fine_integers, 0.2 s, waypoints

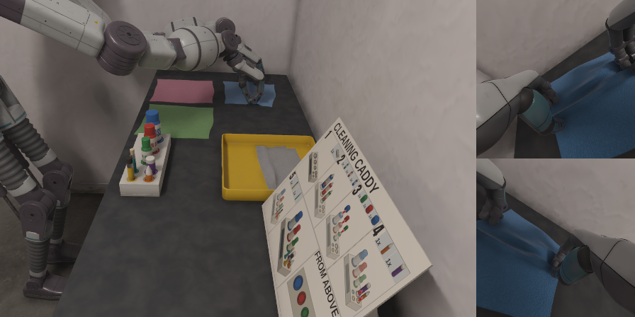R 852 215 20, 0 1 -100, 100 -3 0, 0, tips 22 52 151, 28 70 154, 6 57 150. L 858 420 21, 0 1 -100, -100 2 0, 42, tips 22 -27 154, 30 -90 155, 6 -89 155. Base. Camera 716 -1167 611, 6 84 -54, 100 -4 6
85225,21511,1969,-22488,-21848,-138,0,2182,5218,15090,2778,7029,15383,648,5666,15004,85774,41976,2110,-21921,22385,67,4222,2153,-2679,15386,2991,-8983,15517,596,-8900,15491,0,0,0

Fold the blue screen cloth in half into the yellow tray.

85278,21363,1443,-22535,-21838,-27,0,2508,7562,14070,2905,5183,14660,690,5584,14875,85671,41959,1622,-21974,22436,165,2915,2159,-3468,15343,2991,-8665,15426,597,-8078,15444,17,29,3
